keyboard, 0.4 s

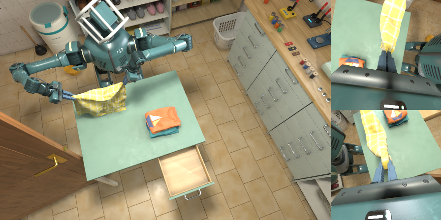R -519 1067 546, 62 78 11, 18 -1 -98, 11. L -233 1065 643, -47 87 -15, -30 1 95, 2. Base. Camera 2184, 0 92 40, 100 0 0

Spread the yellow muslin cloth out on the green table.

R> a1 r40 s2 q2 l2 x5 L> d1 r40 s2 q1 z3
